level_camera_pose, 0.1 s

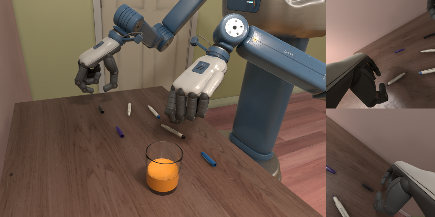R -214 337 787, 0 100 0, -90 0 -43, 15, tips 24 40 155, 25 93 157, 9 62 105, -14 57 94, -30 56 84. L 85 332 596, 0 100 1, 71 0 71, 15, tips 24 -41 155, 25 -92 156, 9 -62 105, -14 -57 94, -30 -55 85. Camera 394, 3 44 90, 100 -6 0
R446584447500600500410500457015t500500500i500500500m500500500r500500500l500500500 L521583399500600501571500571015t500500500i500500500m500500500r500500500l500500500

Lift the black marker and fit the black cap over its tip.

R447585446r501500500 L521584400m500499500l501500500
